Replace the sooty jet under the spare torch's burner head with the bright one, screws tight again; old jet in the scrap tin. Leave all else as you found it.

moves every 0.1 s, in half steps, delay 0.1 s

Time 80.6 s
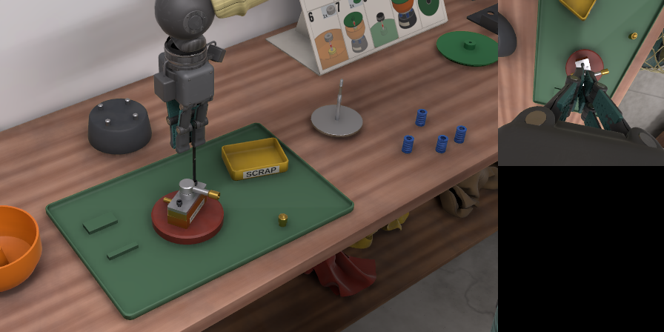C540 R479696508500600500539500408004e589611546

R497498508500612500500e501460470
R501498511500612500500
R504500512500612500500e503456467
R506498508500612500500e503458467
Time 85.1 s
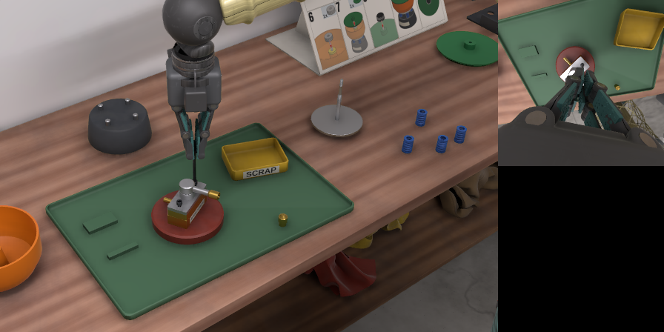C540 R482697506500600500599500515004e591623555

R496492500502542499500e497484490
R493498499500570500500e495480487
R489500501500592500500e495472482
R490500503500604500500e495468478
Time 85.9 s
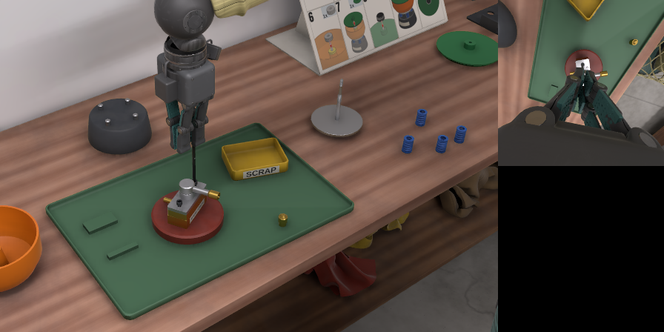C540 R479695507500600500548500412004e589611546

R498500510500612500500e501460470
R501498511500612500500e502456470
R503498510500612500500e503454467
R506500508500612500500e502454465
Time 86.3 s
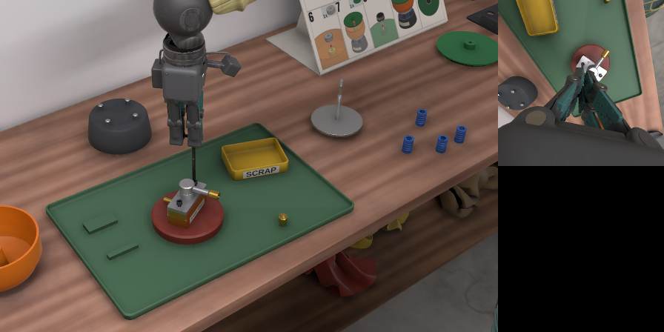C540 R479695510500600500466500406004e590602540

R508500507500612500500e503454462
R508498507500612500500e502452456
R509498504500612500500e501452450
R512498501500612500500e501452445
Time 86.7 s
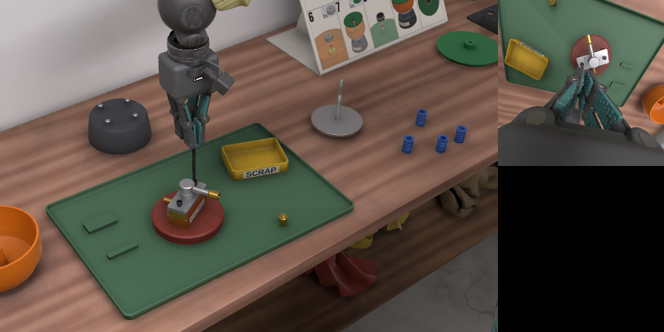C540 R480696511500600500407500463004e590591530

R513498498500610500500e498450440
R510498497500610500500e496450435
R509498495500612500500e491454430
R509500495500598500500e491462435
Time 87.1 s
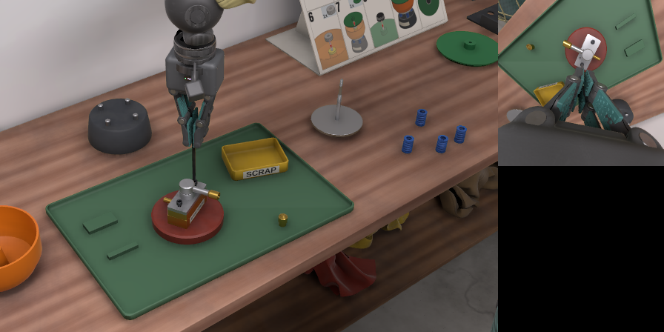C540 R483695511499600500411500545004e589581516

R506498495502574499500e492472446
R503500496500546500500
R502504499
R500508500
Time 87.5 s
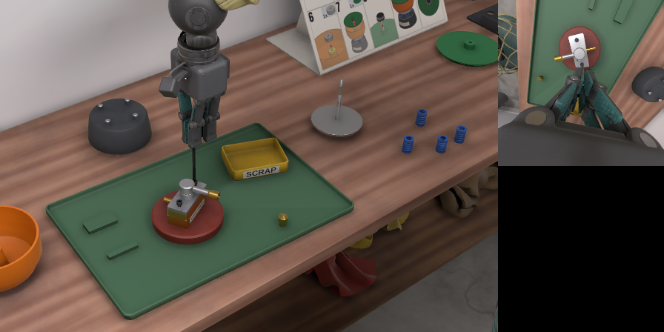C540 R484696510499600500442500581004e588577509

R500510500
R500508500
hold
R500504500
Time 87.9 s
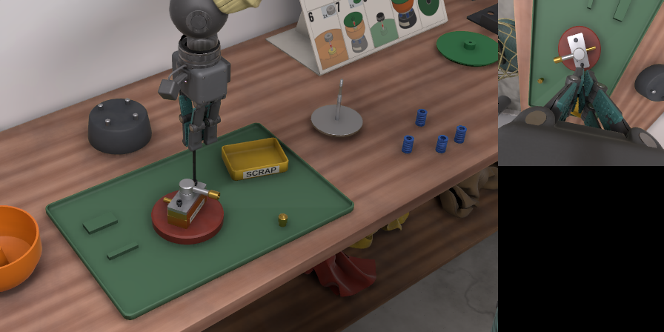C540 R484697510500600500442500581004e587577509

hold
hold
R498504501502486499500
R496504502502464499500
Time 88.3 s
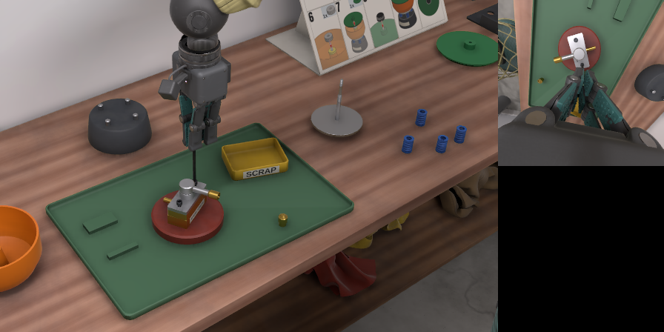C540 R484697510500600500439499579004e587578509

R494504505500434500500e506526551
R492504506498408501500e511540573
R489504505498394501500e511550578
R488504504498388501500e506552573
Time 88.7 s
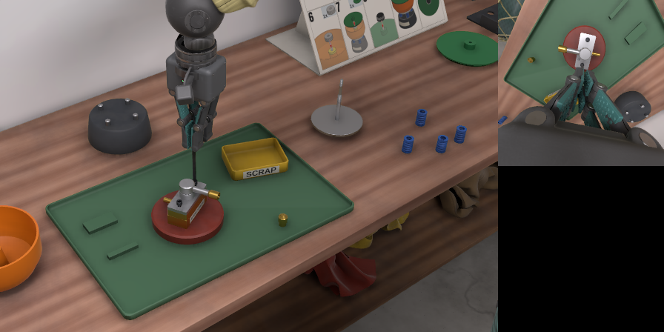C540 R482697511500600501404500528004e589585521

R488504499500388500500e503552568
R488504499500388500500e502554562
R489504497498388501500e502554555
R491504496498388501500e501554551
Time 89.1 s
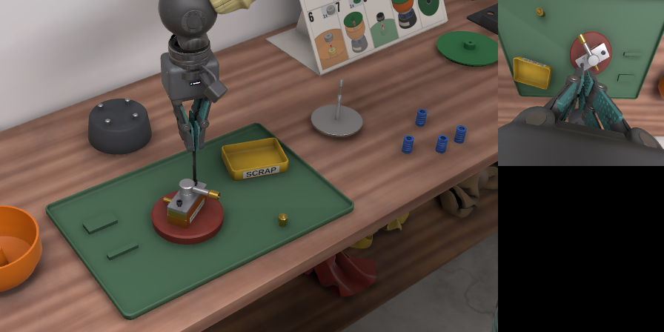C540 R480697511500600501415501448004e589595534

R492504493498388501500e498550544
R494504492500388500500e496550540
R495504491500388500500e497548538
R497504490500388500500e499546534
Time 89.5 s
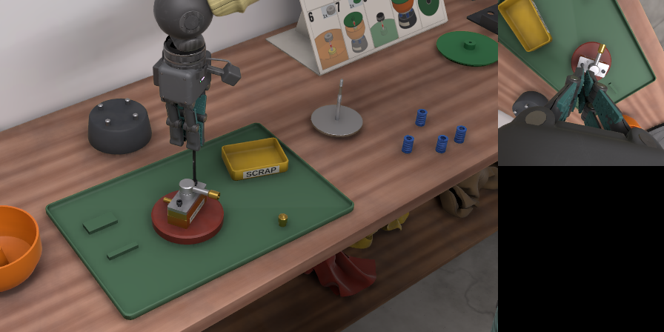C540 R479697509500600501481501402004e589605542

R502504490498388501500e500544531
R503504489500388500500e501542529
R504504491500402500500e499538525
R504504494500426500500e501528520
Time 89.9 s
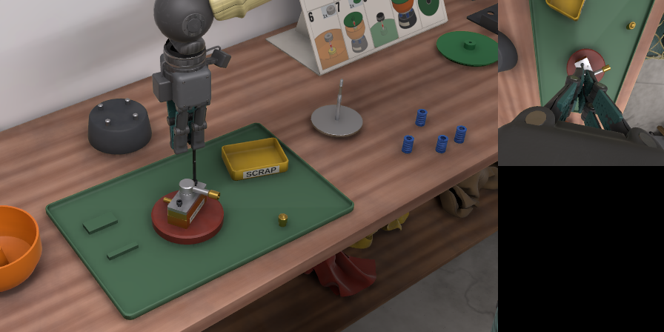C540 R479697507500600501557500418004e589614548

R503504496500454500500
R502504499500480500500
hold
hold
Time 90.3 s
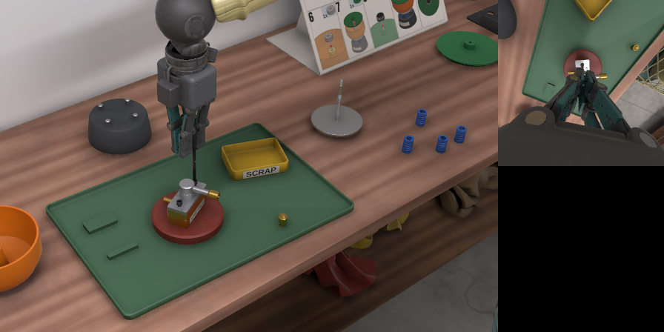C540 R479697506500600501573500431004e589616549

R500500500
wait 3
R500500500500500500540
R500500500500500500540
R500500500500500500540
R500500500500500500540
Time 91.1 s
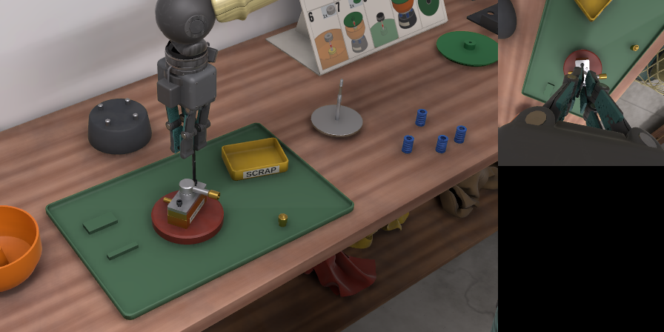C540 R479697506500600501573500431032e589616549

R500500500500500500540
R499500498500500500540
R499498498500500500540
R500498500500500500518
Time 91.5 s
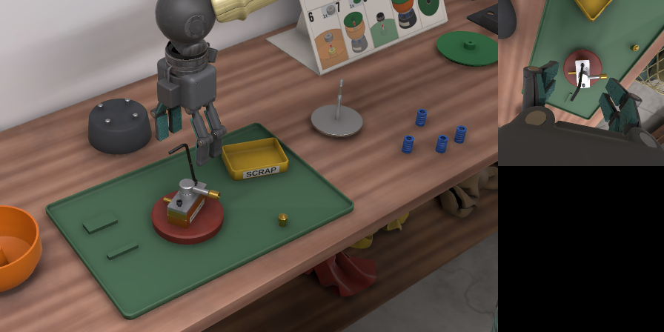C540 R479697506500600501573500431107e589616549

R500500500
R502504499502506504500
R502506499505516506500
R504506498508530512500
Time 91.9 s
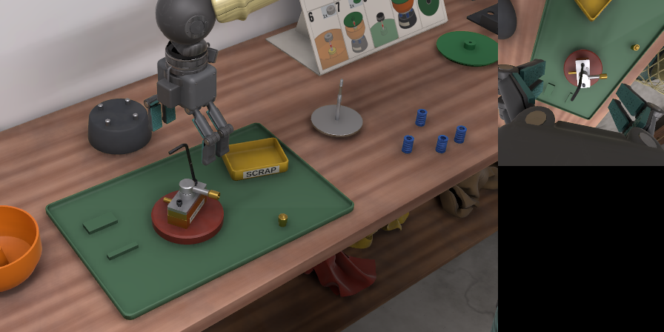C540 R479697506498600502570502429112e590614549

R506508499511542517500e518468491
R508508498512548523500e520462487
R508510498511552526500e519454481
R507510496508554529500e517452476
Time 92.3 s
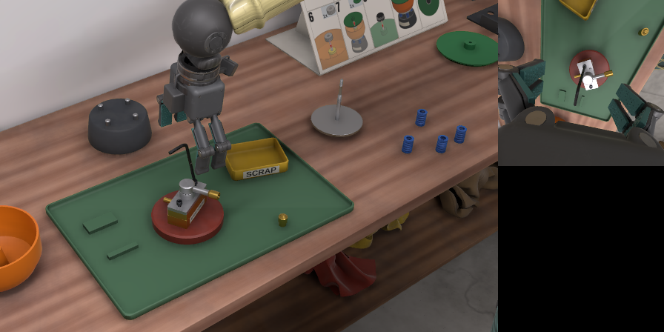C540 R481699506487598512543517411112e594606546

R507510496508554532500e512452471
R508510498506554533500e509454469
R508510498504552534500e506458468
R508510498500550536500e504464469
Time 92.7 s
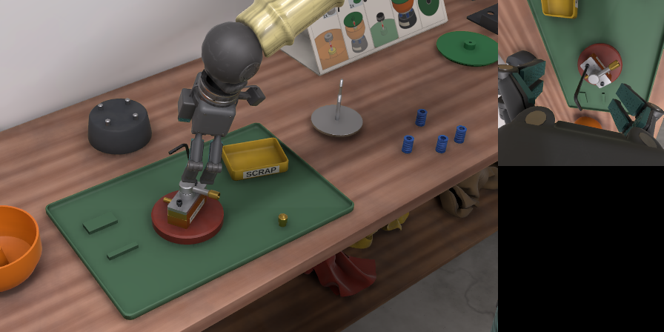C540 R482702506471592527498527404112e595596539

R508510498499550537500e499470471
R509508495498548539500e494478476
R507510496496546540500e492490484
R508510498493542539500e491500491
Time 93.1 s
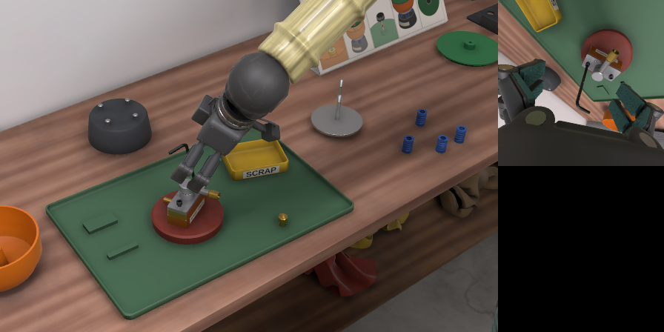C540 R484704505458582539457520412112e595591534

R508510498492538538500e489506497
R505506497495528530500e489510501
R502504499497518520460
R502502499498510510460
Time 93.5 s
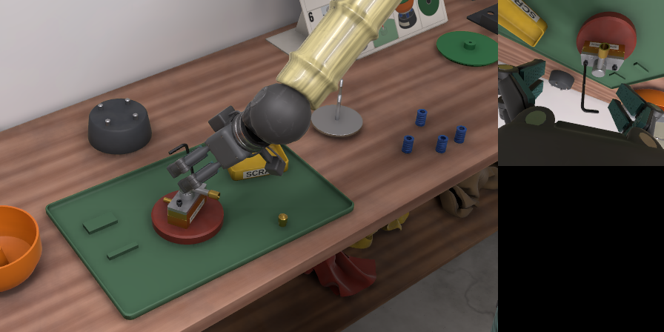C540 R485706505449572547434502425112e593593534

R500500500499504503460
R499500498500500500460
R500500500500500500481
hold
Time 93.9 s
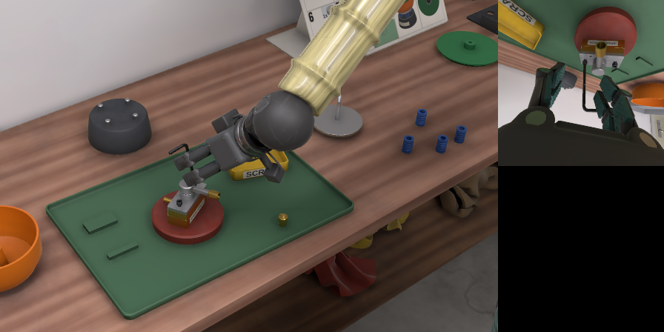C540 R485706505448571549431500427053e592593534

hold
hold
R499500498503506501500
R498500496503512501500
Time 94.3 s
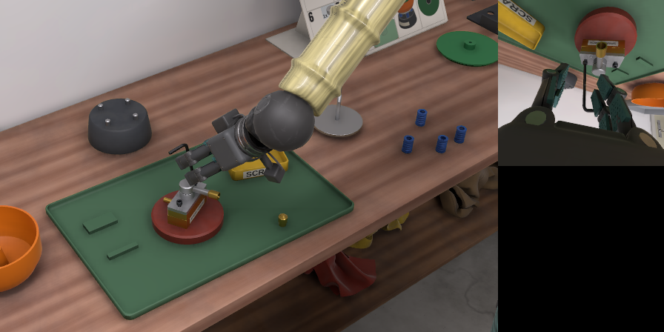C540 R485706505449570549431500428052e592593533

R497500495503514501500
R497498495503514501500
R498500496502516504500
R498500496502516504500
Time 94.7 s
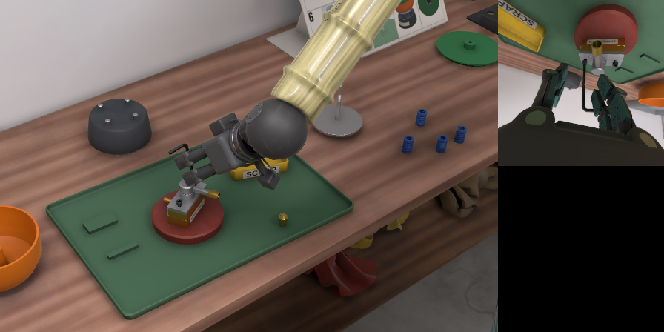C540 R485706504453569556424500435052e587592529

R498500496503516501500
R499498498503514501500
hold
hold
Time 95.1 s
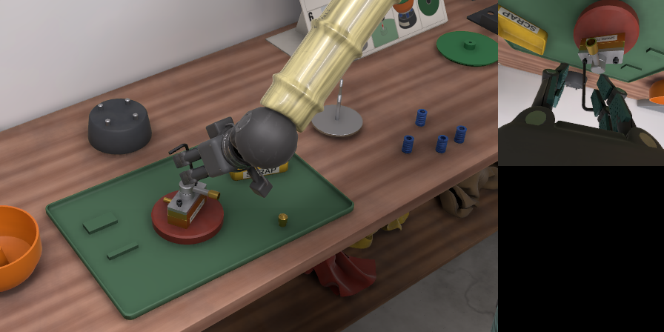C540 R484706504459567561417500444052e583592525

R500500500
R499500498500500500460
R499500498500500500460
R502500499500500500460
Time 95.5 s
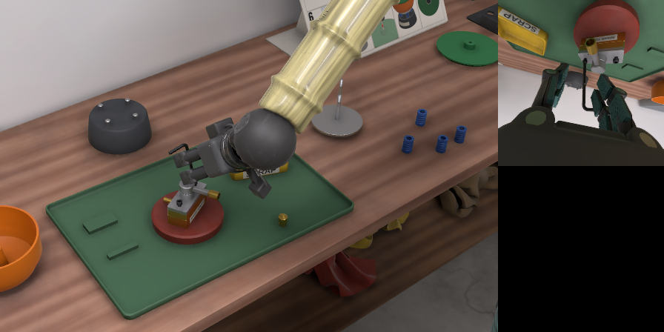C540 R484706504459567561417500444047e583592525

R502500499500500500462
R500500500
hold
hold
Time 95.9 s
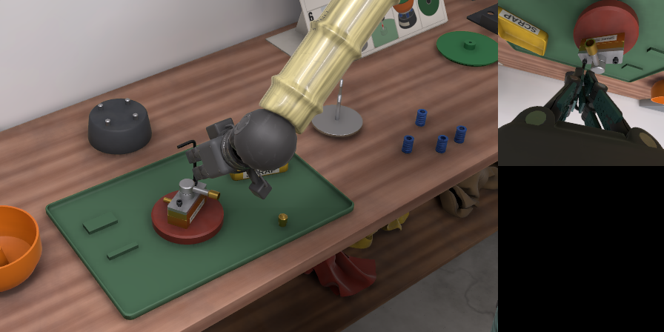C540 R484706504459567561417500444005e583592525

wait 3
R501500502
hold
hold
R498492501499500498500
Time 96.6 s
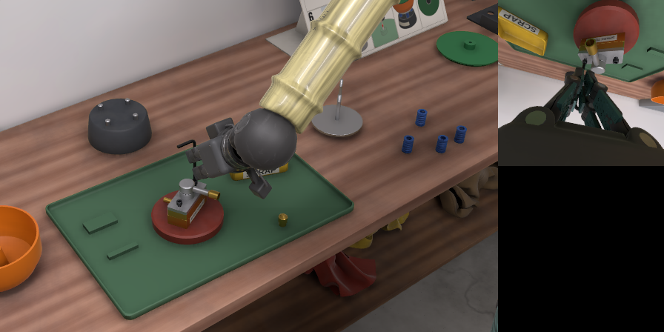C540 R485706504458568561417500444005e584592525

R496480500495500496500e512498510
R491468500486500489500e524500524
R484462499474500480500e529506535
R472464499461500473500e523526544
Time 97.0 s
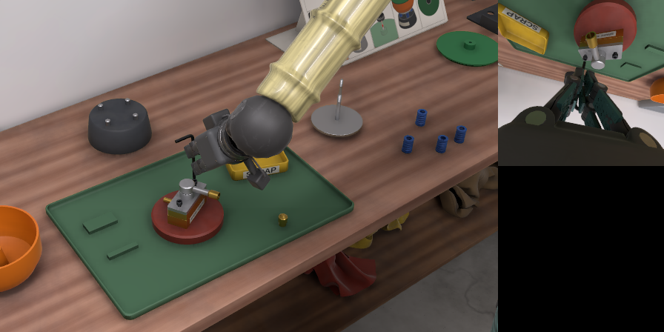C540 R483701504463574556417501444005e588592530

R463472494455500469500e506548551
R455480492451500467500e484564547
R452490489451500467500e466578538
R448500486451500467500e448588527
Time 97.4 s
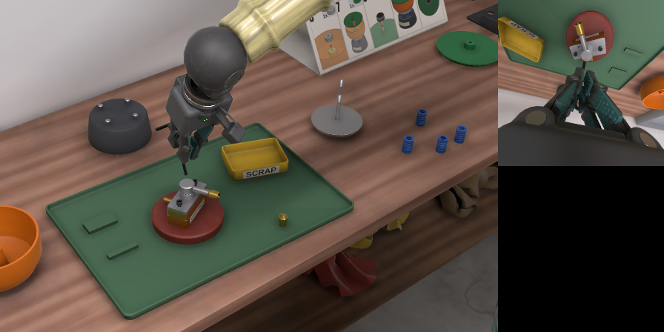C540 R475695503484595526417501444005e585605539

R445510485451500467500e436596515
R444520484451500467500e428602503
R446530483453498466500e420608489
R448540482453498466500e417616478
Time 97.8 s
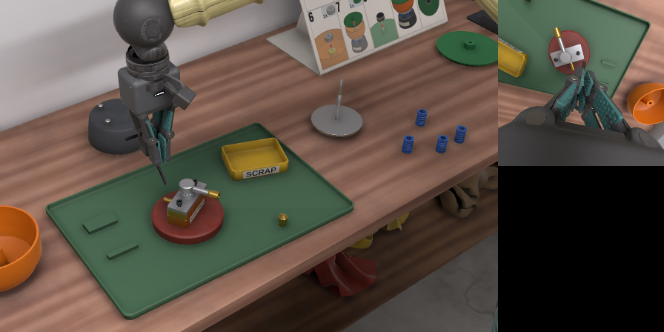C540 R464698499509599489418501443005e570627540

R451550483451500467500
R454562485454502467500
R460570487457500468500
R470576486465500475500e437618447
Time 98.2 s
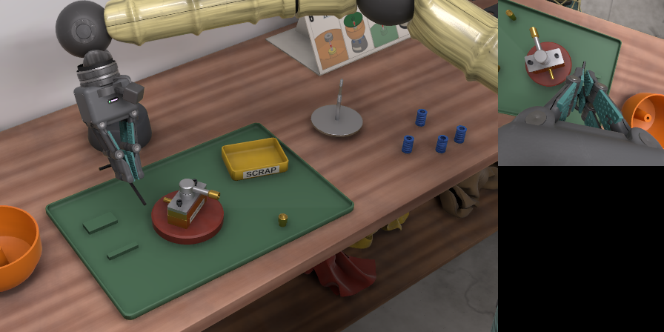C540 R453709497532583455418500443005e552653531

R478576489476500483500e451602453
R489564492488500490500
R495550494
R498532496
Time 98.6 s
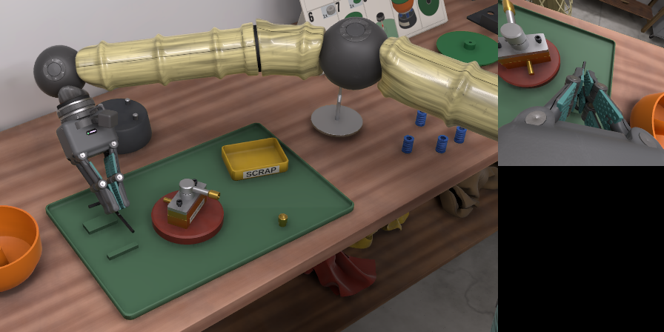C540 R449723495540571442418500443005e545669524

R500518500
R501506502500500500500
hold
hold
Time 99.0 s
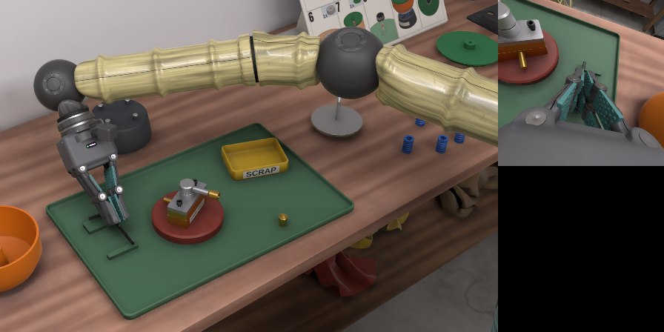C540 R449727495541571442418500442005e545670524

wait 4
R499502498
R499506498
R499510498499500498500
R500510500
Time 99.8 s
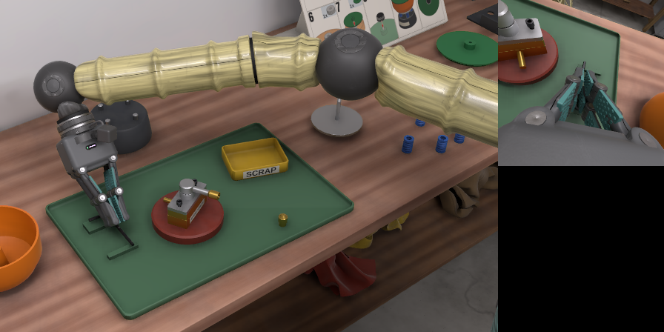C540 R449728495541571442418500443005e544671523

R502510499
R500500500
hold
hold
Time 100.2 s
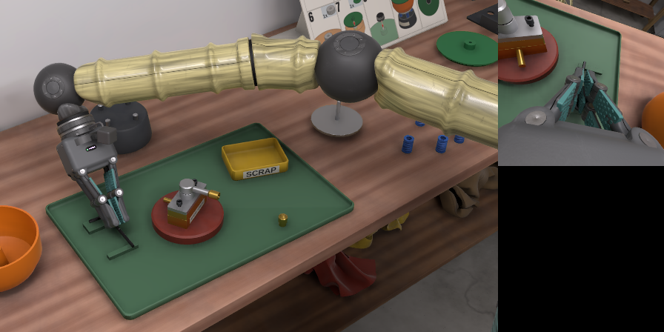C540 R448729495541570442418500443005e544671523

hold
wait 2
R502500499500500500516
hold
hold
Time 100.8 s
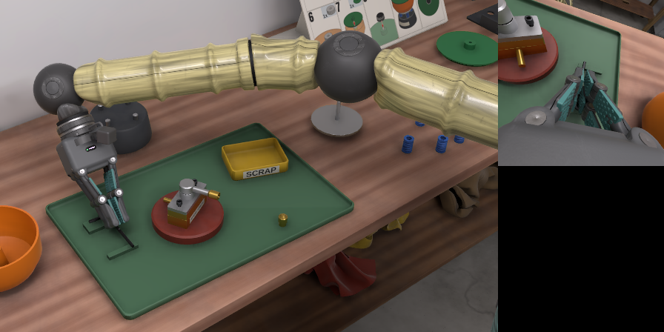C540 R449729495541571442418500443017e544671523

hold
hold
hold
R501488497
R502474499502500504500
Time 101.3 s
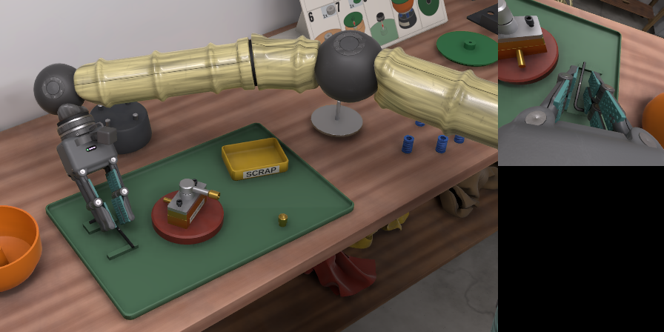C540 R449729495541570442418500443022e544671523

R505454502505498513500
R511438503508494525500
R518436504516488539500e563416571
R526442507520486548524e580412581
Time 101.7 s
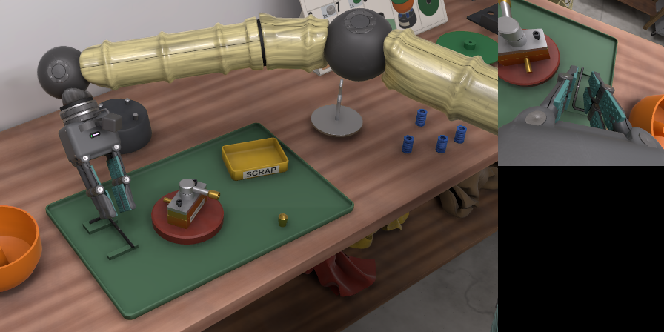C540 R450718495533579448421493440022e553657533

R534448509522484552500e590410579
R541454510525482552500e596414572
R546460510527480552500e598420564
R548468511530480550500e595430554
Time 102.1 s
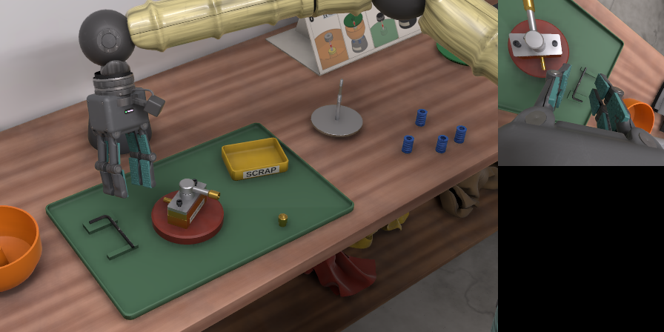C540 R458708497505594467436477427046e574638549

R549472513531480547500e594434546
R550478510533480546500e591436537
R548484511536480544500e583436525
R548490509537480542500e575440515
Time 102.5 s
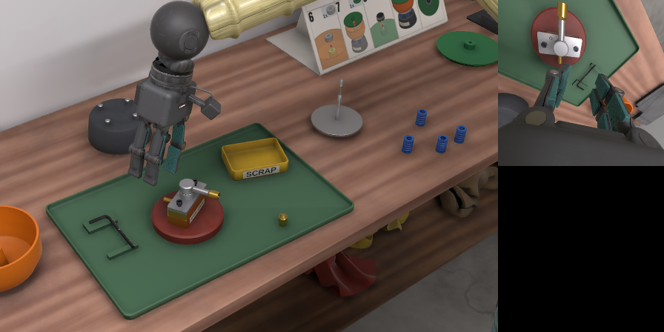C540 R469702499473596490456478413046e593624556

R542494508538480539500e562446506
R538500508537482537500e550456501
R528506506531488529500e532472501
R520514503521492519500
